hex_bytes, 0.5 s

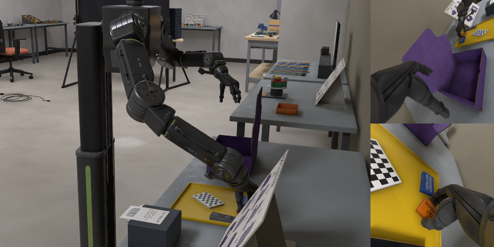R 202 620 1251, 11 99 -9, 65 0 76, 37, tips 13 14 104, 20 66 105, 5 61 105, -8 34 54, -18 33 48. L 193 410 1842, 11 98 -15, -59 18 79, 81, tips 13 11 103, 20 -89 104, 5 -89 105, -8 -34 55, -18 -33 50. Base. Camera 1458, 1 27 96, 100 -2 0

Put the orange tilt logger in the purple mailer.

7A48642A479684686ABE77F182A7F57F47D08018047B27F48017FF7EE7FD8017DD8087F97FF800800800000800800800800800800800800800800800800800800800800800800
